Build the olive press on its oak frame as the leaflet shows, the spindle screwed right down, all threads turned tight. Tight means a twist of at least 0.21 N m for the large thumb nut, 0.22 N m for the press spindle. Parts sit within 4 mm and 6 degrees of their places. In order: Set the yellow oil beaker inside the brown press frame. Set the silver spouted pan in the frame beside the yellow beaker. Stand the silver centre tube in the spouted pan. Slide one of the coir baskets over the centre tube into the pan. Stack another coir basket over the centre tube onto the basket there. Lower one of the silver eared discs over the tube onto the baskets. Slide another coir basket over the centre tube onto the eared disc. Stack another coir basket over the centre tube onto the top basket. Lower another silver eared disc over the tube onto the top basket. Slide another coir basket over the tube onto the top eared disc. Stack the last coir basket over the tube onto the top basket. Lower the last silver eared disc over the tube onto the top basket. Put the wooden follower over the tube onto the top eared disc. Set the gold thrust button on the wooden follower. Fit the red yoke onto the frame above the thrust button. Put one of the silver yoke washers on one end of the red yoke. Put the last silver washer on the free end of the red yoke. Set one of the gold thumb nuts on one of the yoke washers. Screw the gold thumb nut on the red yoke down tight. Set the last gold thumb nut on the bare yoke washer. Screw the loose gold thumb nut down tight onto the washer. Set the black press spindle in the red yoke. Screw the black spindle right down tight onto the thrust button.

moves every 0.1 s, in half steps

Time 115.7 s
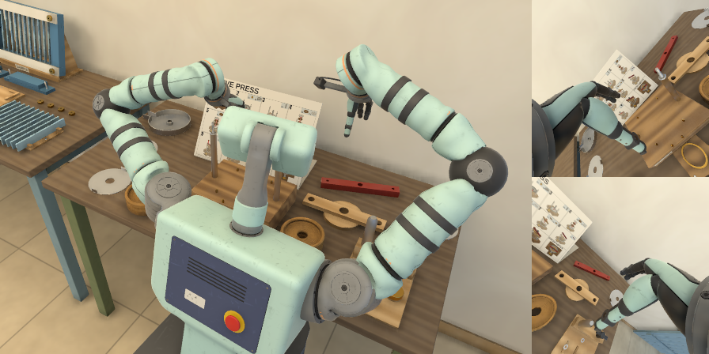C539 R558630461500600500551500586081t513490603i518589604m503590605e596609389 L485653489500600500449500414081t513510603i518411604m503410605e407639485

R500498496 L500496496
hold
R496500498500498504500
R488504501499496510500
R482510501497494518500e509510507 L502498498
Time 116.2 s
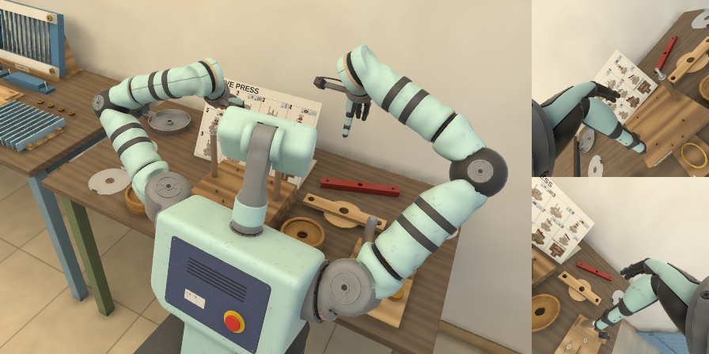C539 R557630461496600499550502587081t513490603i518589604m503590605e597610390 L485653488500600500449500414081t513510603i518411604m503410605e407639485

R474516504498492526500e511512507
R464516503497492534500e515518511
R454516500495492543500e517524515
R446512498494492551500e521528514
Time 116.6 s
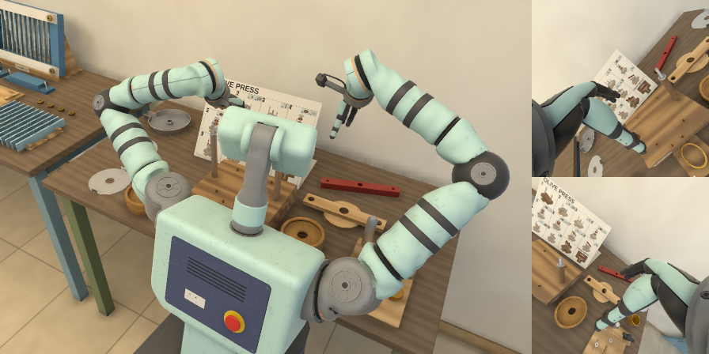C539 R548634462472596496542516589081t513490603i518589604m503590605e600613392 L485653489500600500449500414081t513510603i518411604m503410605e407639485

R438504497491492561500e523532514
R433492495488494571500e527536514
R433478493485500582500e529540512
R437458491479504592500e531544510
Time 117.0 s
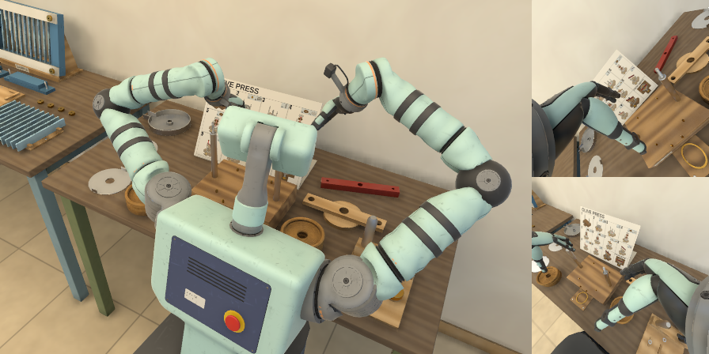C539 R532633462429569487524541588081t513490603i518589604m503590605e605620394 L485653489500600500449500414081t513510603i518411604m503410605e407639485

R447436492474508600500e535552507
R468416501467514607500e533554507
R495402510457520614500e534558503
R526394524448522619500e532560503
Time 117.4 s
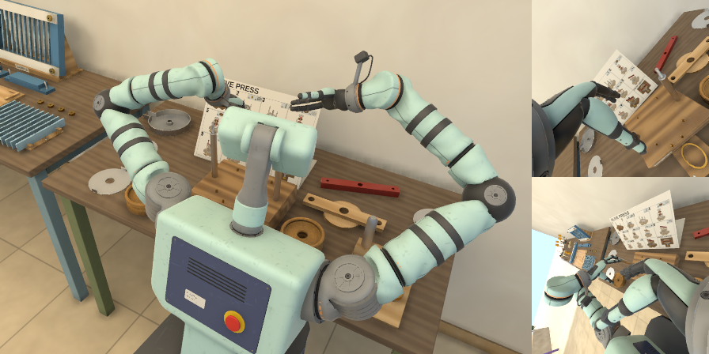C539 R524614463401494489488567573081t513490603i518589604m503590605e612630395 L485653489500600500449500414081t513510603i518411604m503410605e407639485

R561396539440524621500e532560497
R599410556430526626500e530562496
R630438568422526627500
R655478578418526625500
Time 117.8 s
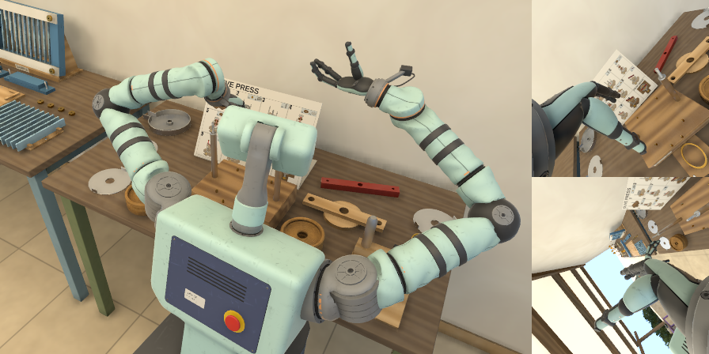C539 R545592476447421530436561546081t513490603i518589604m503590605e618642394 L485653488500600500449500414081t513510603i518411604m503410605e407639485

R669520580414526623500
R670564572410524624500
R659608559410524620500e518560480
R638640539409522614500e516560479
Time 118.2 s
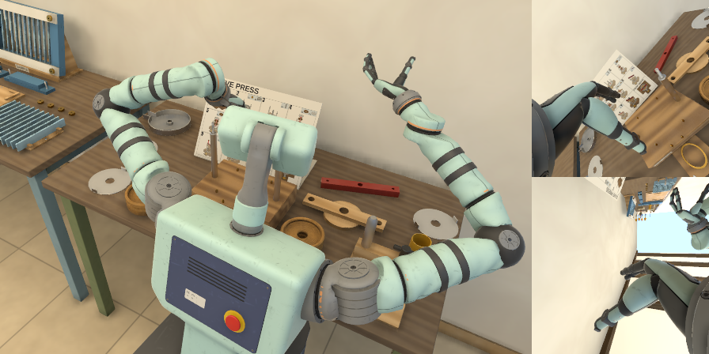C539 R584606493526448582407510536081t513490603i518589604m503590605e623655388 L485653489500600500449500414081t513510603i518411604m503410605e407639485

R612664517409522608500e514554475
R586670491410522602500e510546475
R560666467413522591500e508540477
R538650449416520581500e506534477
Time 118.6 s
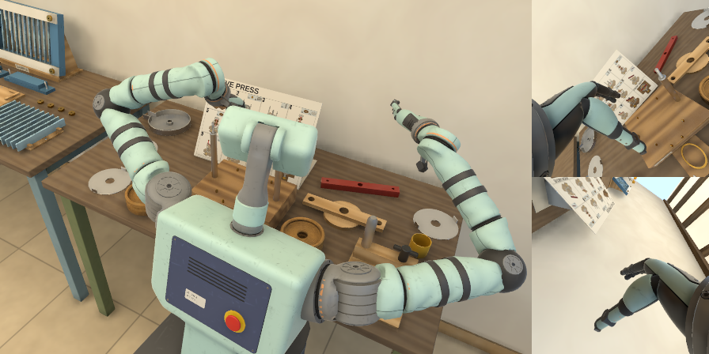C539 R605646493546537581423472557081t513490603i518589604m503590605e625665382 L485653489500600500449500414081t513510603i518411604m503410605e407639485

R521628438422518571500e503530488
R509600433427516558500e502524494
R503576434436512547500e500520500 L498498498
R501554436445508537500e498518504
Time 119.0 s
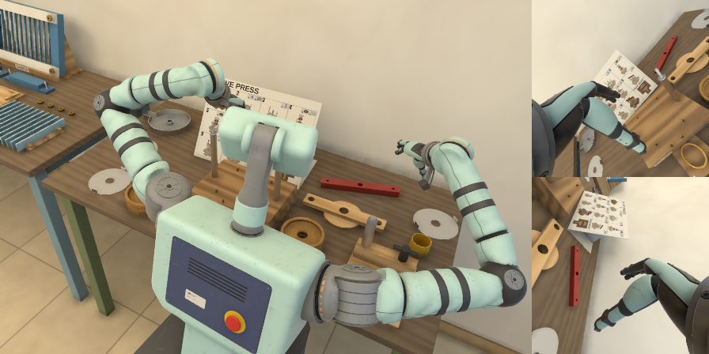C539 R607672478523588541444478580081t513490603i518589604m503590605e626671379 L485653489500600500449500414081t513510603i518411604m503410605e407639485

R499536442452504528500e498514506
R500524448460502523500e499512508
R500518456467500519500e499512508
R501510464473498512500e499508508
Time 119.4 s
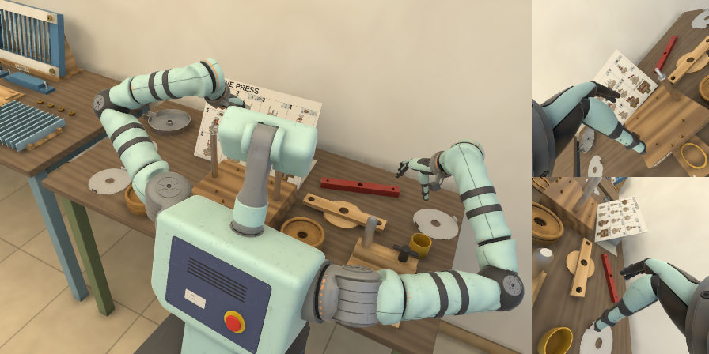C539 R607679465506599512448493585081t513490603i518589604m503590605e626673379 L485653489500600500449500414081t513510603i518411604m503410605e407639485

R502504470481498510500e499506508
R500502478487498507500e498506506
R501500486490500503500e498504506
R499498492
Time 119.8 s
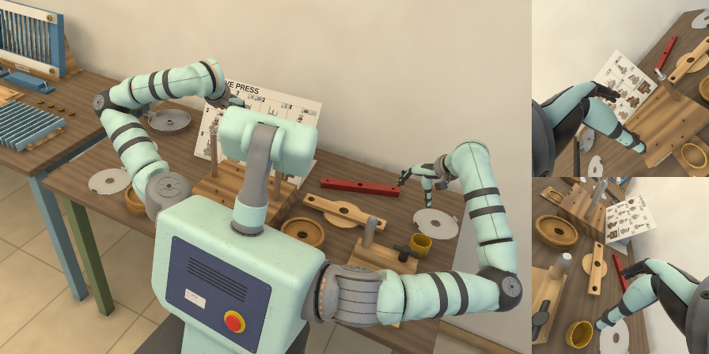C539 R607681460500600500447500585081t513490603i518589604m503590605e625674379 L485653489500600500449500414081t513510603i518411604m503410605e407639485

hold
hold
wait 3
R498494496
hold
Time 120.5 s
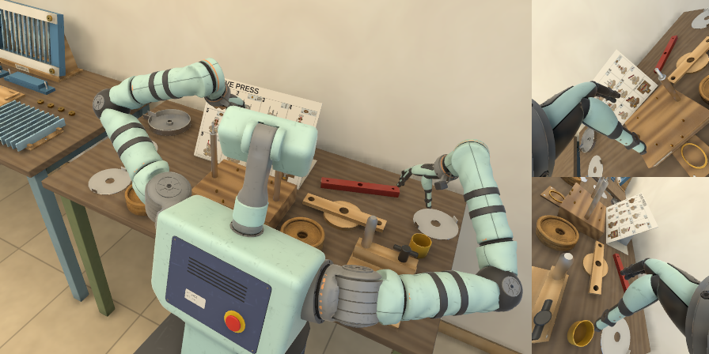C539 R607680460500600500448500585081t513490603i518589604m503590605e625674379 L485653489500600500449500414081t513510603i518411604m503410605e407639485

hold
hold
R508488497500494500500t500504501i500496501m500495500
R518486499500490500500t500510503i500494502m500496501
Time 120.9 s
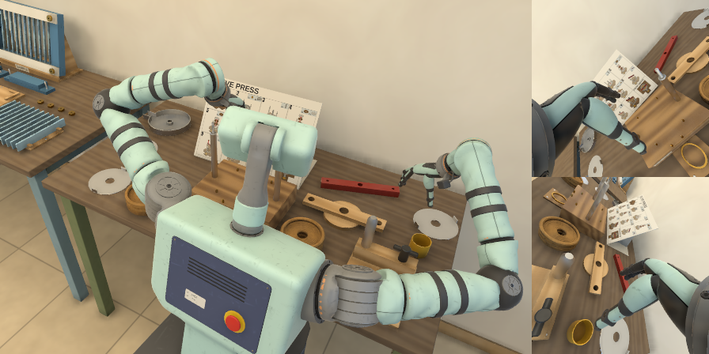C539 R608679459500600500445500584081t513492604i518587605m503587605e625674379 L485653489500600500449500414081t513510603i518411604m503410605e407639485

R528520498500484500500t500501500i500499500m500498500
R538562497500478500500t500506501i500496501m500499500
R542580497500474500500t500517502i500489502m500494500
R540584497500474500500t500501501i500502500m500500499
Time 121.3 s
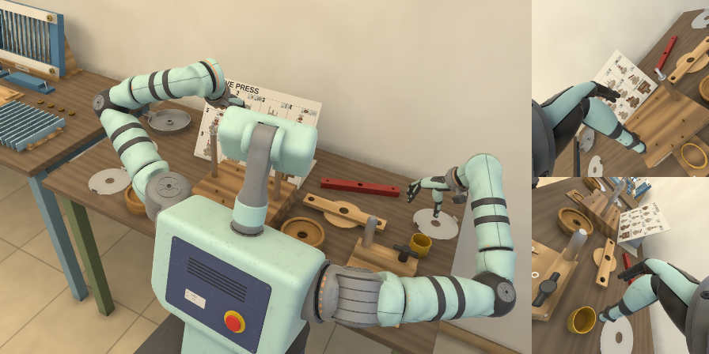C539 R616693459499600500432500573064t513503606i518576608m503583606e625680380 L485653489500600500449500414081t513510603i518411604m503410605e407639485

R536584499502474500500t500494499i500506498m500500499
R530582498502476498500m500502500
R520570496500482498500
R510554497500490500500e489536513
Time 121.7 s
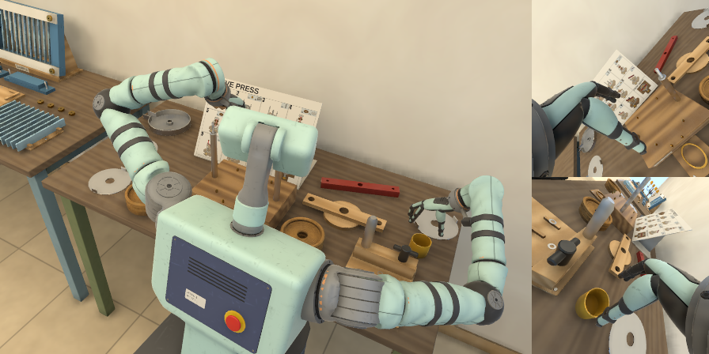C539 R622710459499600500421499561076t513494605i517581607m503585605e623689381 L485653489500600500449500414081t513510603i518411604m503410605e407639485

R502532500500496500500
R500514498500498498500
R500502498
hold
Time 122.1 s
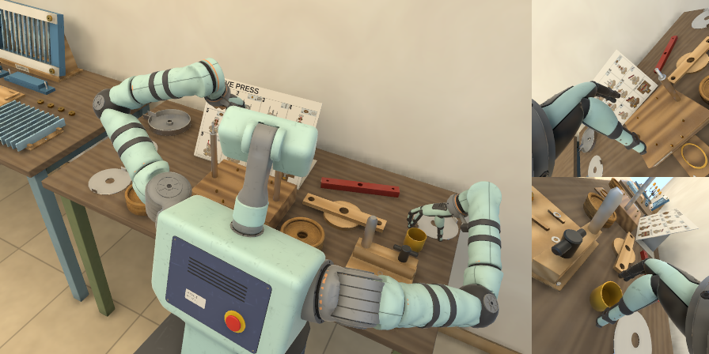C539 R623714459500600500420500560077t513494605i517581607m503585605e622693382 L485653489500600500449500414081t513510603i518411604m503410605e407639485

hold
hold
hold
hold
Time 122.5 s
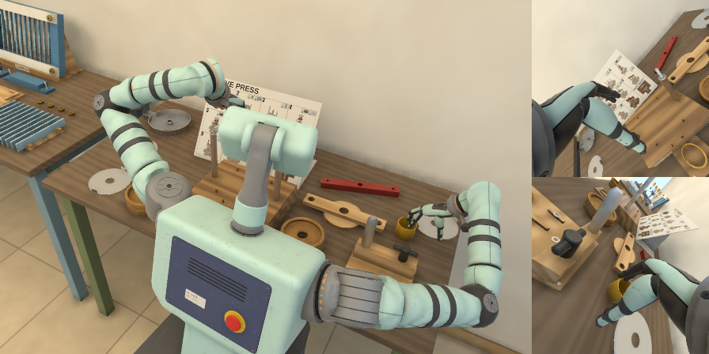C539 R623714459500600500420500560077t513494605i517581607m503585605e622693382 L485653489500600500449500414081t513510603i518411604m503410605e407639485

hold
R497496506
R493496513498502500500
R495496510
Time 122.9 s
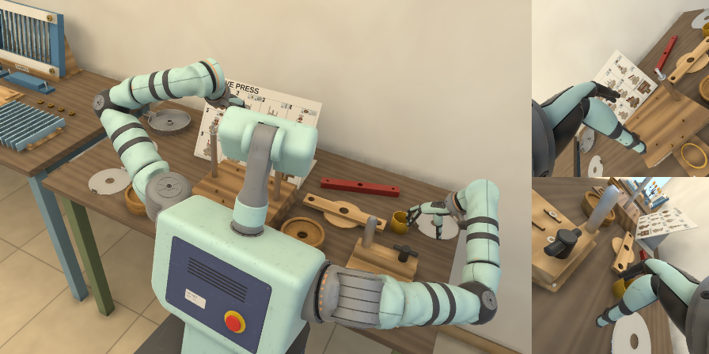C539 R622714461500600499421500561077t513494605i517581607m503585605e621693383 L485653489500600500449500414081t513510603i518411604m503410605e407639485

hold
R498498498
hold
hold
hold
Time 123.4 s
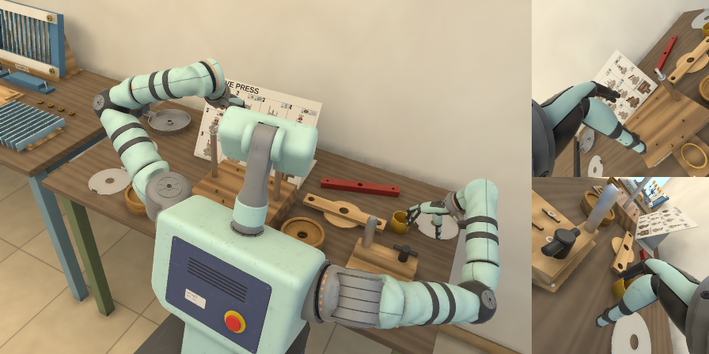C539 R622714461500600499421500561077t513494605i517581607m503585605e621693384 L485653489500600500449500414081t513510603i518411604m503410605e407639485

R498476504
R493458513
R483462538
R473476564502500498500
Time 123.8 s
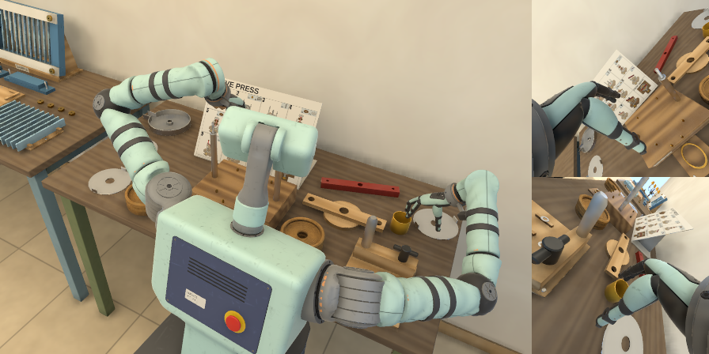C539 R621708465500600499421500561077t513494605i517582607m503585605e621689389 L485653488500600500449500414081t513510603i518411604m503410605e407639485

R470490577
R470504575
R478522552
R488532527502500500500
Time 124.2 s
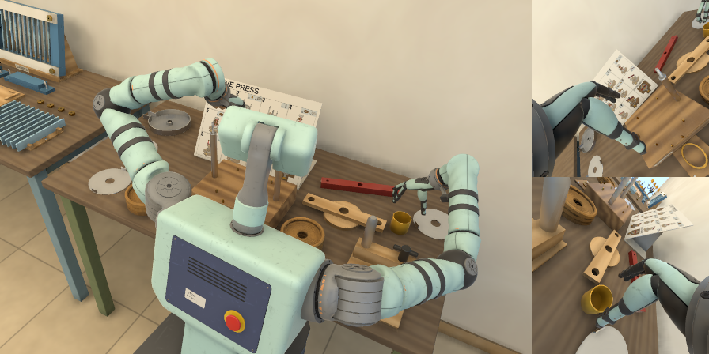C539 R615710481500600500420500561077t513494605i517582606m503585605e616688403 L485653489500600500449500414081t513510603i518411604m503410605e407639485

R495526508
R498512500
R500504498
hold
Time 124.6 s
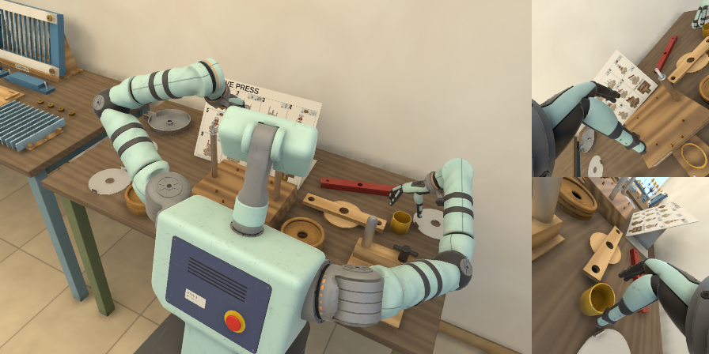C539 R615714482500600500420500561077t513494605i517582606m503585605e615691404 L485653489500600500449500414081t513510603i518411604m503410605e407639485

hold
hold
R500512496
R500530494
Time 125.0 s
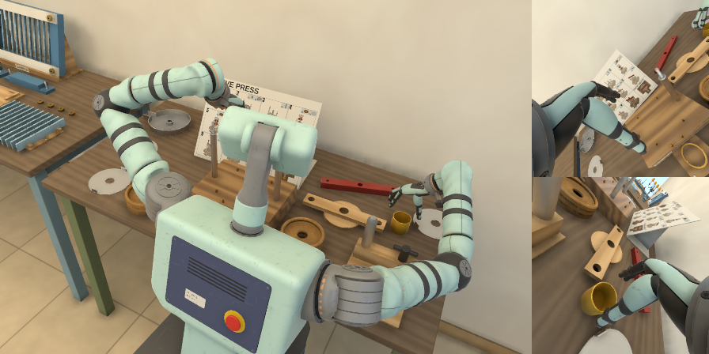C539 R615716482500600500420500561077t513494605i517582606m503585605e615691403 L485653489500600500449500414081t513510603i518411604m503410605e407639485

R500540496
R500542498t500502500m500498500
R500536498t500508500i500497499m500492500
R500526498t500505500i500493499m500495500
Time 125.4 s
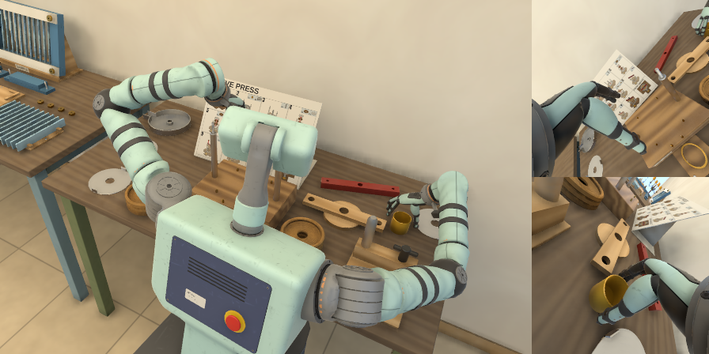C539 R615725482500600500421500561069t513499605i517580606m504580605e613696402 L485653489500600500449500414081t513510603i518411604m503410605e407639485

R498514496t500503500i500493499m500495500
Rt500503500i500499499m500496500
Rt500501500m500499500
Rt500506500i500498500m500498500
Rt500503500i500495500m500496500
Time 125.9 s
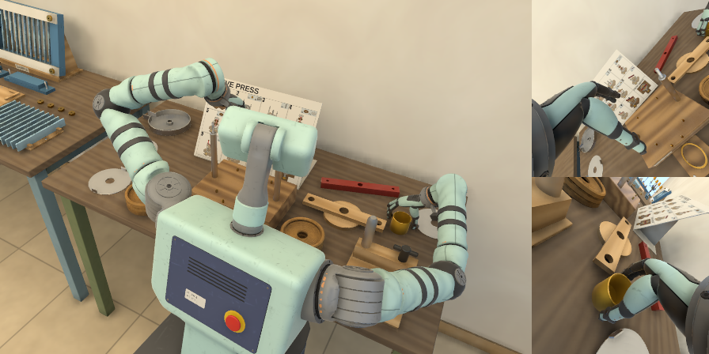C539 R615727482500600500420500561062t513502605i517576605m504577605e613698402 L485653489500600500449500414081t513510603i518411604m503410605e407639485

Rt500503500i500495500m500495500
Rt500503500i500495500m500495500
Rt500503500i500495500m500495500
Rt500503500i500495500m500495500
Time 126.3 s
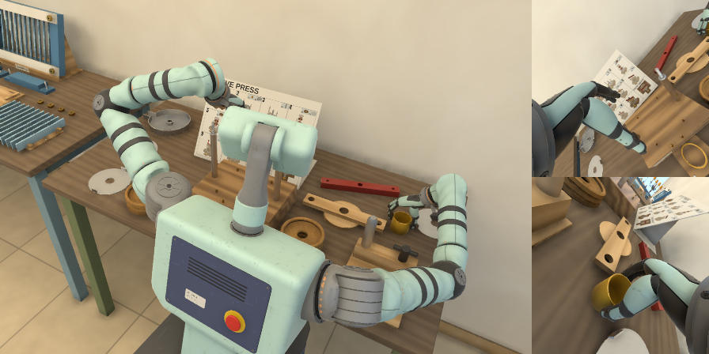C539 R615727482500600500420500561053t513505605i517571605m504571605e613698402 L485653489500600500449500414081t513510603i518411604m503410605e407639485

Rt500498500i500501500m500495500
Rt500501500i500499500m500500499
Rt500507500i500496500m500499500
Rt500513499i500492499m500498499
Rt501515499i500491499m500496499
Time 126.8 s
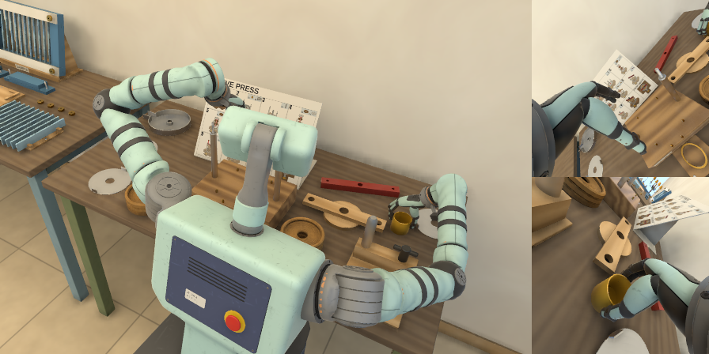C539 R615727482500600500420500561051t513506605i518569605m504569605e613698402 L485653489500600500449500414081t513510603i518411604m503410605e407639485

hold
Rt501514499i500490499m500494499
R500496498
hold
R498492498
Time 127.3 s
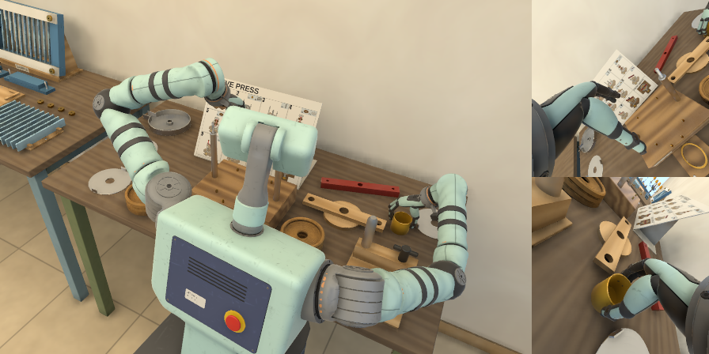C539 R615727482500600500421500561050t513507605i518569605m503568605e613698402 L485653489500600500449500414081t513510603i518411604m503410605e407639485

R498470498
R500440498
R500412498
R498396498
